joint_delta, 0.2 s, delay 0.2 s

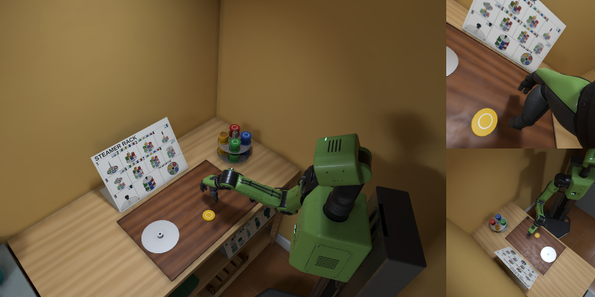R joints 6 24 115 -92 41, 482 -321 96, 0 -1 -100, 79 -61 0, 68, tips 15 5 124, 24 88 126, 6 89 125, -10 40 66. Torso joints 719. Base. Camera 262 567 1259, 14 -71 -69, -97 -23 4

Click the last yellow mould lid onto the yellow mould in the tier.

R450439542550392499i500500500m500500500r500500500 B500500500
